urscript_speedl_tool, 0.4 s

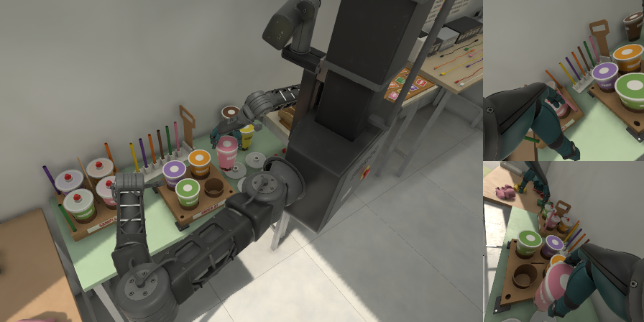R -1 925 914, 0 100 -2, -100 0 3, 82, tips 15 0 125, 22 99 126, 4 96 126, -13 93 121. L -296 929 657, 0 100 0, 48 0 -88, 89, tips 14 5 124, 24 -98 126, 6 -99 125, -10 -40 66. Base. Camera 1151, 4 74 67, 100 -6 0

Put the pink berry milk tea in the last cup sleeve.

speedl(in_tool([0.163, 0.092, 0.004, 0.00, 0.01, 0.00]), a=5) # right
rq_move(77) # right
set_thumb([0.000, 0.000, 0.000]) # right
set_index([0.000, 0.000, 0.000]) # right
set_middle([0.000, 0.000, 0.000]) # right
set_ring([0.000, 0.000, 0.000]) # right
speedl(in_tool([0.000, 0.000, 0.000, 0.00, 0.00, 0.00]), a=5) # left
rq_move(19) # left
set_thumb([0.000, 0.000, 0.000]) # left
set_index([0.000, 0.000, 0.000]) # left
set_middle([0.000, 0.000, 0.000]) # left
set_ring([0.000, 0.000, 0.000]) # left
set_base([0.000, 0.000, 0.000])
